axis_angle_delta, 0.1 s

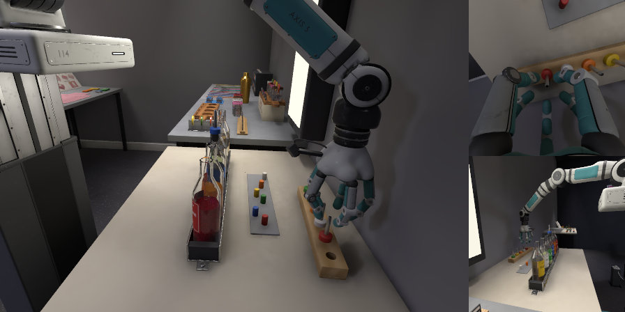R 752 -63 106, 0 0 -100, 88 47 0, 48, tips 0 -32 147, 30 -10 147, 18 26 146, -19 26 146, -30 -10 147. Base. Camera 625 -525 401, -17 91 -39, 98 20 4

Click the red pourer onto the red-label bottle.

position: 0.0 0.1 -0.6; rotation: -0.26 -0.96 0.08 0.1; thumb: 0.0 0.1 0.0; index: -0.1 0.0 0.0; middle: 0.0 0.0 0.0; ring: 0.0 0.0 0.0; little: 0.0 0.0 0.0
base: 0.0 0.0 0.0
